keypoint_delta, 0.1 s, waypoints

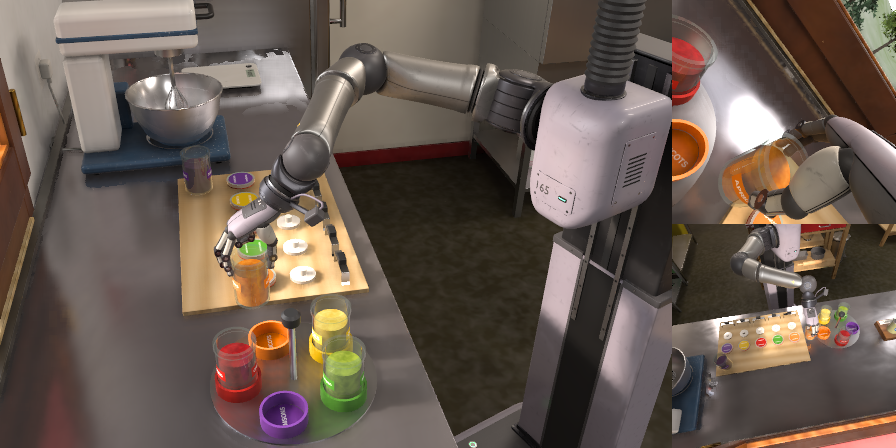R -138 680 927, 0 100 0, -98 0 -19, 50, tips 13 9 105, 20 71 105, 6 72 105, -8 35 47. Base. Camera 1658, 0 55 84, 100 0 0

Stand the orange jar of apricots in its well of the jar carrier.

R526501443484500496514500501t502529494i499484498m500484497r500500500 B499500500
